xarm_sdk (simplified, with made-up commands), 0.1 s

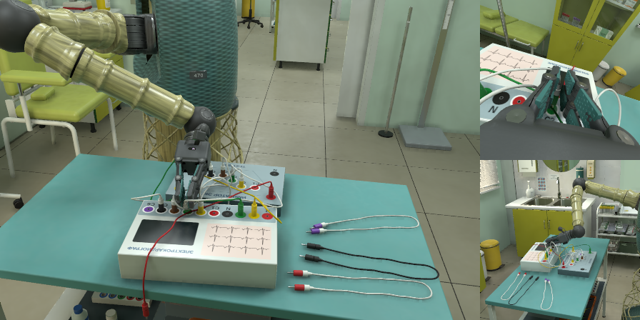R 794 -133 128, 87 -30 -38, -33 -94 0, 12. Camera 1601 -224 664, -85 23 -48, 25 97 2
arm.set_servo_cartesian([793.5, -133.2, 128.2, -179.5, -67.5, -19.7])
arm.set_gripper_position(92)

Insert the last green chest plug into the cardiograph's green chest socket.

arm.set_servo_cartesian([785.5, -130.3, 126.1, -179.6, -61.9, -19.3])
arm.set_gripper_position(0)
